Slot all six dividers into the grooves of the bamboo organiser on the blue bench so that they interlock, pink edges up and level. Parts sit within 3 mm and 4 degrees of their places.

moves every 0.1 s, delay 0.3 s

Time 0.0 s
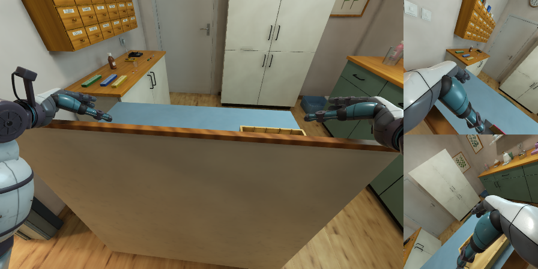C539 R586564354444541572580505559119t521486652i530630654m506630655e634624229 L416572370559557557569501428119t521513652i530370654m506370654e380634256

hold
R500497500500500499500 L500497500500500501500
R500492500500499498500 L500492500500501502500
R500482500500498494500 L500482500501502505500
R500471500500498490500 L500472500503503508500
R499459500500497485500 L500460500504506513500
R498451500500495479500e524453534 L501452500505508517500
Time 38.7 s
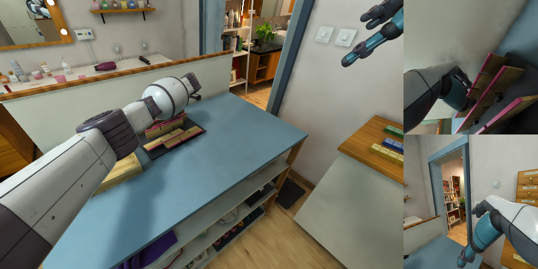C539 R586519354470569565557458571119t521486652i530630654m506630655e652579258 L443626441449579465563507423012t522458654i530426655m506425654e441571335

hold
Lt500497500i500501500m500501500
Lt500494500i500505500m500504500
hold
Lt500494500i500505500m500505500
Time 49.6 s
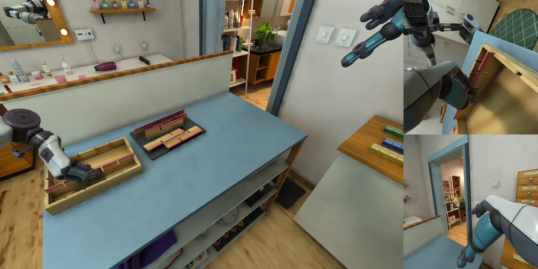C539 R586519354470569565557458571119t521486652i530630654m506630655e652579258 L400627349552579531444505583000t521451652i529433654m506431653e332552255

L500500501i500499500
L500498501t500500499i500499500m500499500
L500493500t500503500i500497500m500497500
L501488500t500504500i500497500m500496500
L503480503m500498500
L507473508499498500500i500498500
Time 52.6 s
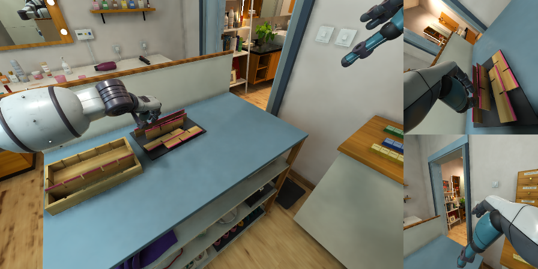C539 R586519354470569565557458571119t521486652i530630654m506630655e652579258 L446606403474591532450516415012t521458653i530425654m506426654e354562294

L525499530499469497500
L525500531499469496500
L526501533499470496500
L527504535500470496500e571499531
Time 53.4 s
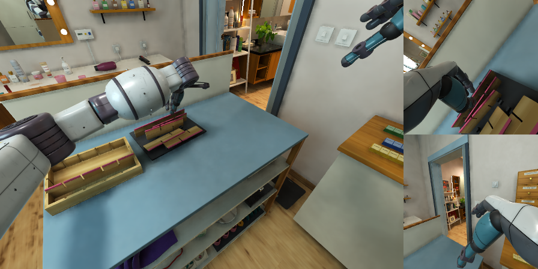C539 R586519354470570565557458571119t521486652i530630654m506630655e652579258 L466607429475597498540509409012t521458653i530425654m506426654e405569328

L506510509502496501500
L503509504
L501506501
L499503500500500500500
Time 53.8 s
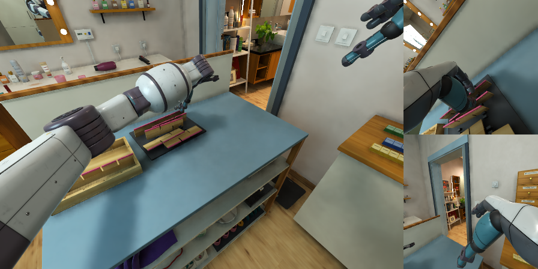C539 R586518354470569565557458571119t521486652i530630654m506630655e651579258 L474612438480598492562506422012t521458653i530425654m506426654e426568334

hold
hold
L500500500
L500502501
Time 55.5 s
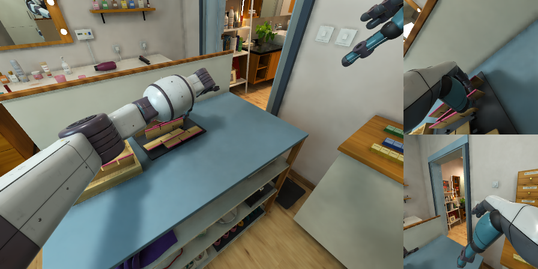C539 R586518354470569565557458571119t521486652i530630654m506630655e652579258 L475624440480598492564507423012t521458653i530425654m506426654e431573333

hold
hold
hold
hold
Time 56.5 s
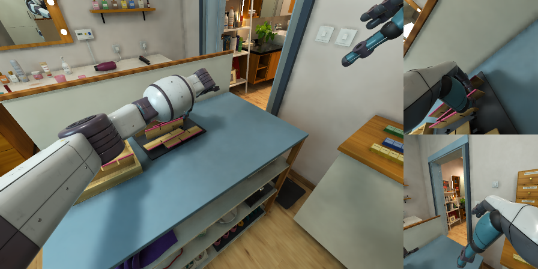C539 R586518354470569565557458571119t521486652i530630654m506630655e652579258 L475624440480598492564507423011t521458653i530426654m506426654e431573333

Lt500497501i500499500m500499500
Lt500497501
Lt500496500
Lt500498499i500503499m500501500
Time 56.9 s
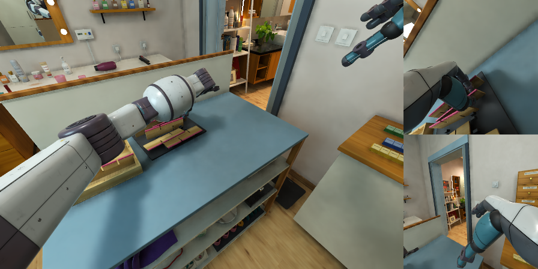C539 R586518354470569565557458571119t521486652i530630654m506630655e652579258 L475624440480598492564507423003t522454653i530430655m506430655e431573333

Lt501492497i500508498m500504499
Lt501485494i500512496m500506497
Lt502483493i499512495m500506497
L500500500t502483494i499512496
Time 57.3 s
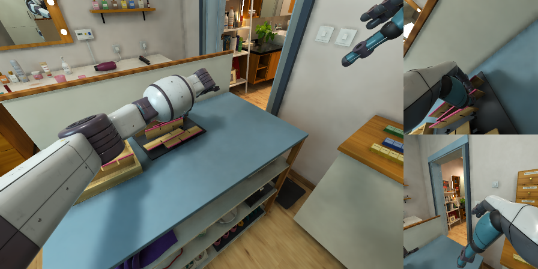C539 R586518354470569565557458571119t521486652i530630654m506630655e652579258 L475624440480598492564507423002t522451653i530429655m506429655e430573333

hold
hold
hold
hold
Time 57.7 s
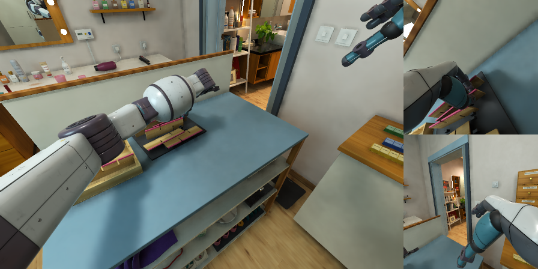C539 R586518354470569565557458571119t521486652i530630654m506630655e652579258 L475624440480598492564507423000t522450652i530431654m506431654e431573333

hold
hold
L499500499
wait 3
L501495500
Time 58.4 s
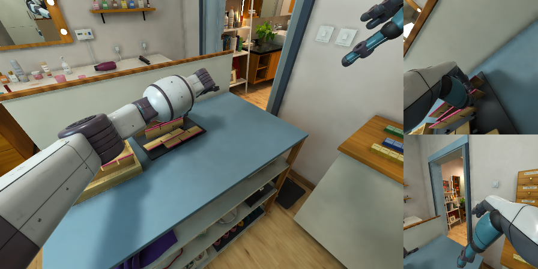C539 R586518354470569565557458571119t521486652i530630654m506630655e652579258 L475624440480598492564507423000t522450653i530431655m506431654e430573333

L501490500
L500482500e498489502
L500475499e497485503
L500465499e497483504
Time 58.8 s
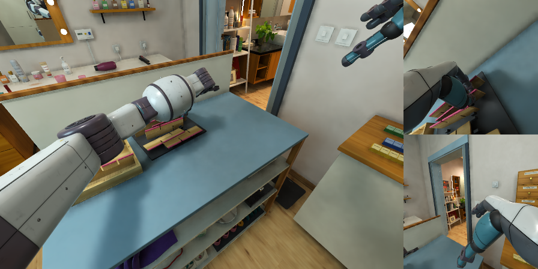C539 R586518354470569565557458571119t521486652i530630654m506630655e652579258 L475623440480598492564507423000t522450653i530431655m506431654e430573333

L497462497500499500500e495483503
L483463488500494500500
L468471477499490500500
L457482469498486499500
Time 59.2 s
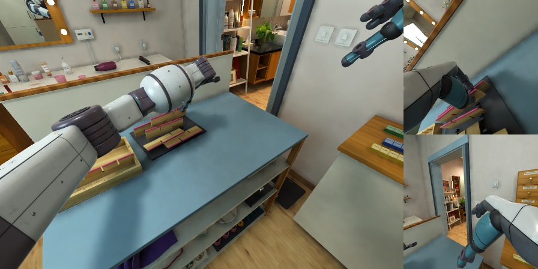C539 R586519354470569565557458571119t521486652i530630654m506630655e652579258 L475611440480598492564507423000t522450653i530432655m506431654e429568335

L454489467498484499500e461498491
L457495469498484499500e456475492
L461498472498484500500e458456493
L459498471498483500500e459448490
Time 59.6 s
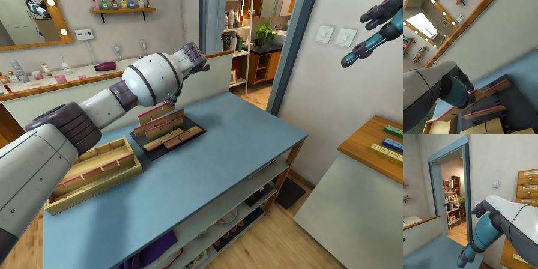C539 R586519354469569565557458571119t521486652i530630654m506630655e652579258 L461599429483598489576506435000t521450653i530432655m506431654e417565333

L455499467498480499500e460451486
L451499465498478498500
L450500465499477498500
L449500465499477498500
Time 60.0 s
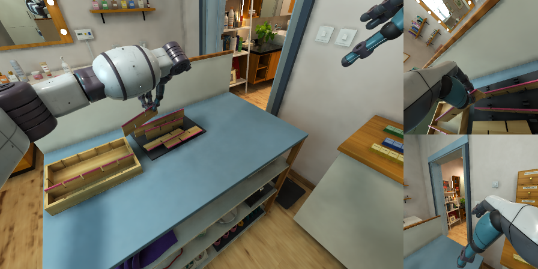C539 R586519354469569565557458571119t521486652i530630654m506630655e651579258 L443598416486598485589506455000t521450653i530432655m506431654e398550329

L450500464498477498500
L451500464498477498500e469473476
L451500464499477498500e470470474
Re501499499 L451500464499477499500e472468472
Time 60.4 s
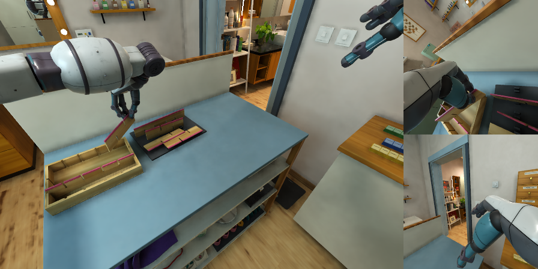C539 R586519354469569565557458571119t521486652i530630654m506630655e652579258 L422599400495598482599503487000t521450653i530432655m506431654e382534320

L451499464499478499500e472477470
L451501463499479499500t501484494i500512495e467496467
L451500464500480498500e464504463
L452501465500482499500
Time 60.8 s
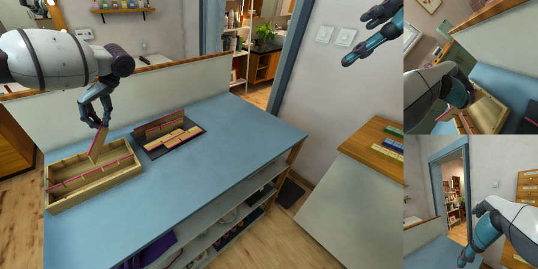C539 R586519354469569565557458571119t521486652i530630654m506630655e652579257 L402598385504598482598500521000t521450653i530432655m506431654e368521308

L454503465499484499500
L461506469499487499500
L469509476499490500500
L478511484499494500500
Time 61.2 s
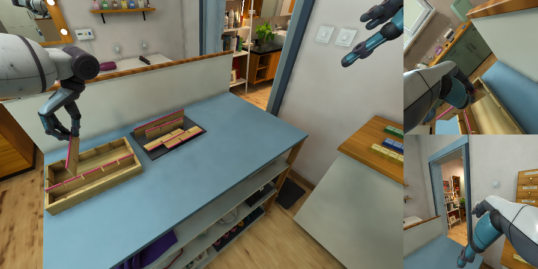C539 R586519354469569565557458571119t521486652i530630654m506630655e652579258 L381599369511598485588498548000t521450653i530432654m506430654e353521292

L486512490
L492512494
L496510497500500501500
L498508499
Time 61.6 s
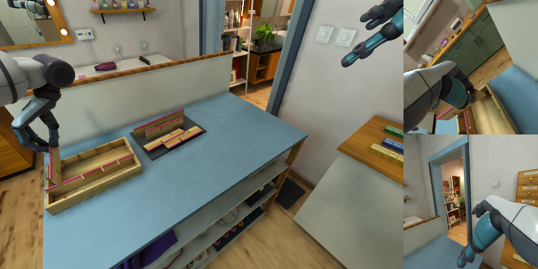C539 R586519354470569565557458571119t521486652i530630654m506630655e652579258 L369602360514598486581497559000t521450653i530432654m506430654e344525281

L499505500
L500503500
hold
hold
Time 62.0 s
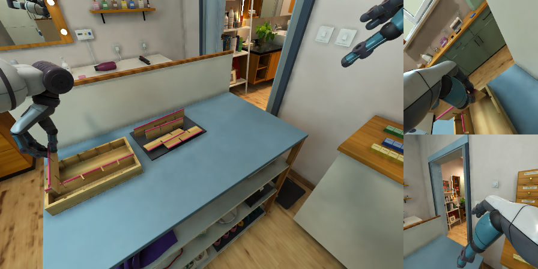C539 R586519354470569565557458571119t521486652i530630654m506630655e652579258 L367606358513598486581498559000t521450653i530432654m506430654e343527279

L500500500
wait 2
L500501501499499501500
L502503502497498503500e508495512
L503504504496498504500
L502504503
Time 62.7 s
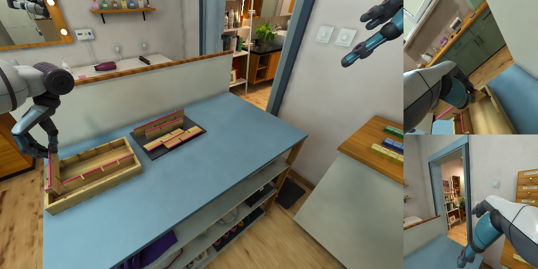C539 R586519354470569565557458571119t521486652i530630654m506630655e652579258 L367607358513598486581498559000t521450653i530432654m506430654e343527279

L500505501499500501500
L499506499
L500506499
L500505500
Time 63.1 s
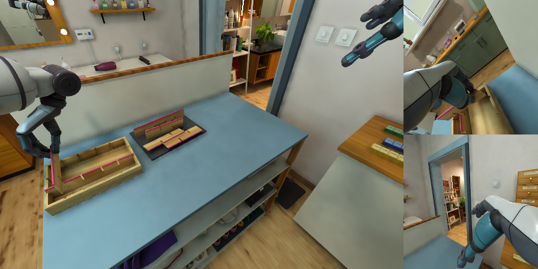C539 R586519354470569565557458571119t521486652i530630654m506630655e652579257 L367608359509598483580503560000t521450653i530432654m506430654e345526283

L501505501
L501505501
L500505500501500500500
L500504499
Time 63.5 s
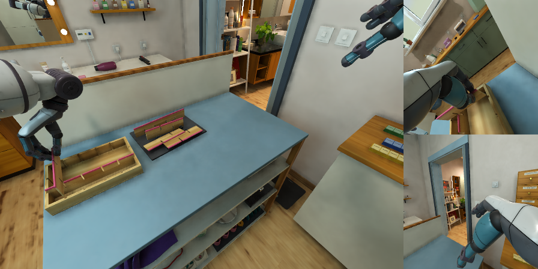C539 R586519354470569565557458571119t521486652i530630654m506630655e652579258 L367611359509598482580504560000t521450653i530432654m506430654e346527284

hold
L500501500t502485494i499512495m501506497
hold
L501502500
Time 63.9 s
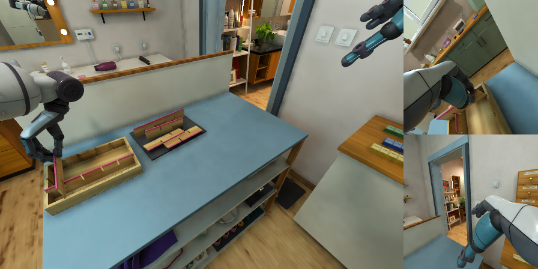C539 R586519354470569565557458571119t521486652i530630654m506630655e652579258 L367613359509598483580503560000t521450653i530432654m506430654e346528284

L501502499
L501502498
L501502498
L500502499499500500500
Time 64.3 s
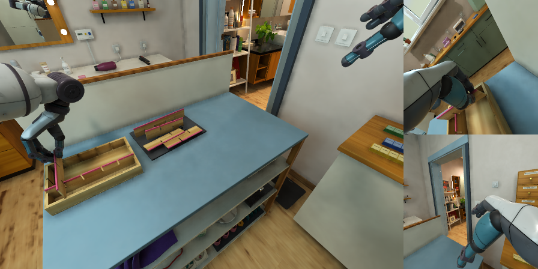C539 R586519354470569565557458571119t521486652i530630654m506630655e652579258 L368614359509598483580503560000t521451652i530432654m507430654e346528284

L499503499
L500503499499499499500
L501502501499500499500
L502502502499501499500
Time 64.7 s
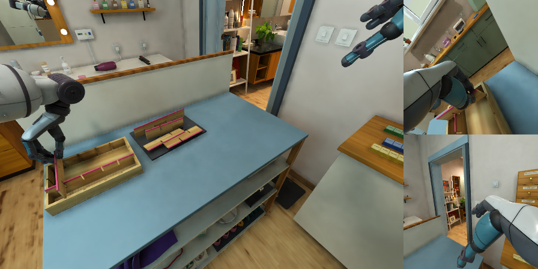C539 R586519354470569565557458571119t521486652i530630654m506630655e652579258 L368615359509598483580504560000t522451652i530432654m507431654e346528284

L500502501
L498503501499500499500
L498504501
hold
